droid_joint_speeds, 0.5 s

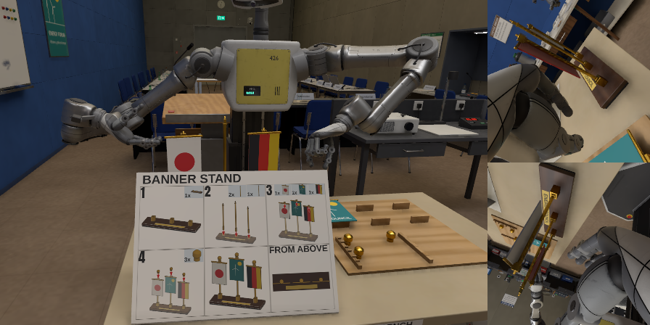R joints -10 53 20 88 -53 100 -77, 406 -427 294, 23 91 33, -10 36 -93, 104, tips 9 -10 133, 25 112 135, 7 113 135, -11 113 131. L joints 78 71 -115 123 -46 -6 92, 481 119 170, 37 -17 -91, -2 98 -19, 17, tips 15 -27 135, 17 -74 135, 7 -47 80, -11 -43 71. Torso joints 788. Base. Camera 1481 -293 509, -94 15 -31, 15 99 2

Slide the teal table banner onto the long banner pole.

[0.00, 0.00, 0.00, 0.00, 0.00, 0.00, 0.00, 0.00, 0.000, 0.000, 0.000, 0.000, 0.000, 0.000, 0.000, 0.000, 0.000, 0.000, 0.000, 0.000, -0.59, -0.25, -0.35, 0.12, -0.31, -1.36, -1.02, 0.84, 0.000, 0.000, 0.000, 0.000, 0.000, 0.000, 0.000, 0.000, 0.000, 0.000, 0.000, 0.000, 0.000, 0.000, 0.000, 0.000]
